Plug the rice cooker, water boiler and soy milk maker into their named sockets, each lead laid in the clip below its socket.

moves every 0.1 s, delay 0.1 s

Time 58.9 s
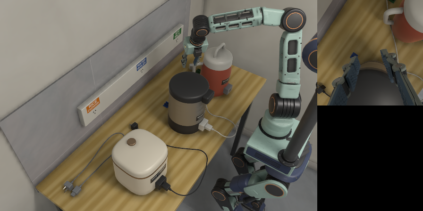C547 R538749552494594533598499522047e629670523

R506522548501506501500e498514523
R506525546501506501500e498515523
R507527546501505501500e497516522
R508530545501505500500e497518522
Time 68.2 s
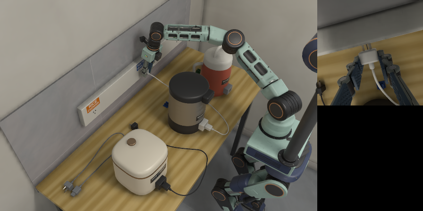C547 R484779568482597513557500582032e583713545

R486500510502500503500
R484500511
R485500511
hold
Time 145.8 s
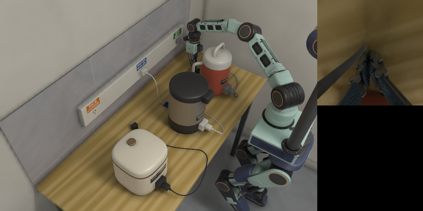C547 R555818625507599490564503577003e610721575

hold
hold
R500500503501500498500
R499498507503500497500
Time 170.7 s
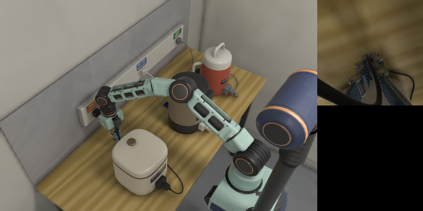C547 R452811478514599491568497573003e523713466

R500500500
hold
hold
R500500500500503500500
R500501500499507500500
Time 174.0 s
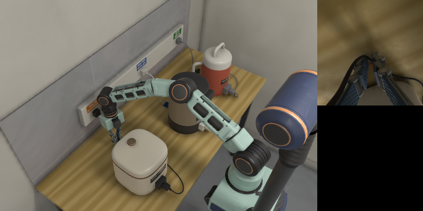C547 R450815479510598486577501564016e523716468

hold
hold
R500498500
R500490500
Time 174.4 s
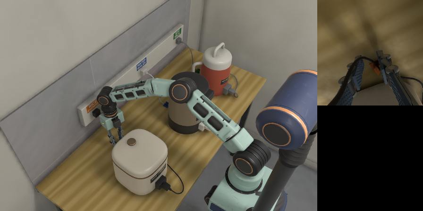C547 R450815479510598486577501564030e523716468

R501480499
R505473496
R507471493
R508476492
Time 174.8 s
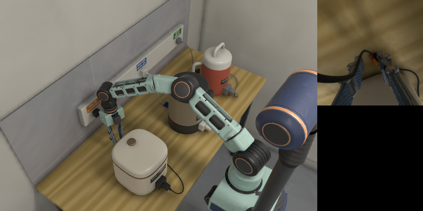C547 R451806478510599486577501564030e525711467

R507485493
R504492496
hold
hold
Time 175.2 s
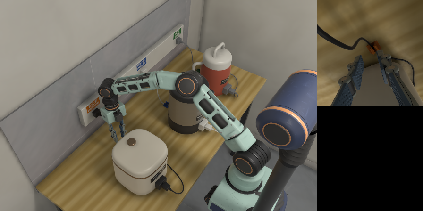C547 R454800475510599486577501564030e528705466

hold
R505491503
R511480506501499500500
R516470508e519481502
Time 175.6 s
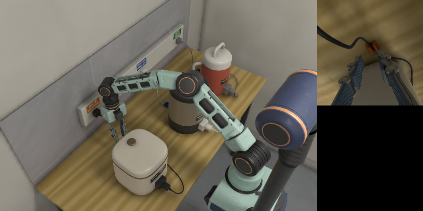C547 R455797476511598486577501564030e529704466

R519466509501498501530
R523464514501497501500
R526463515502497500500
R529463518502497501500
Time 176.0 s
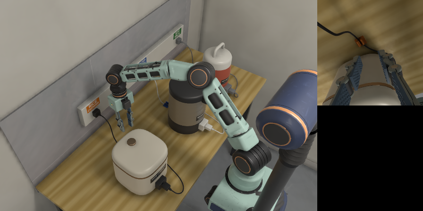C547 R464783481509599489574501567043e538694466

R532464521502497501500
R533464523502497501500
R532465522502497501500
R531466521502497501500
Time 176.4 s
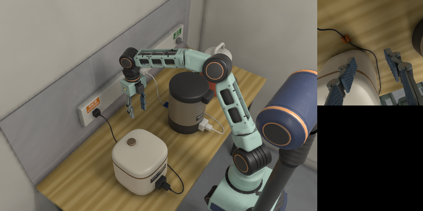C547 R477767490507599493571500570060e551683463

R528470518501498501500
R520478514501499501500
R513485510501499500500
R506493505
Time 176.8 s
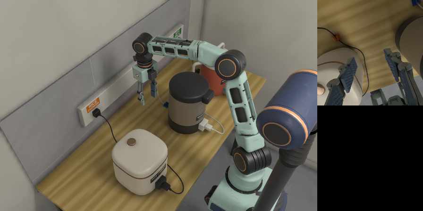C547 R488755498505600495569500572060e561677460

hold
R500501500500500500500
hold
hold
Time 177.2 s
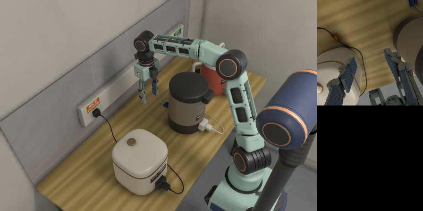C547 R489754499505600495569500572060e562676459

hold
hold
hold
hold
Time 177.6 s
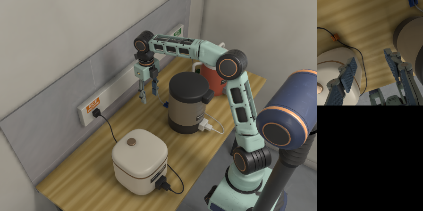C547 R489754499505600495569500572060e562676459

hold
hold
hold
hold
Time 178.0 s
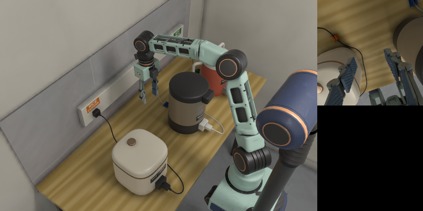C547 R489754499505600495569500572060e562676459

done
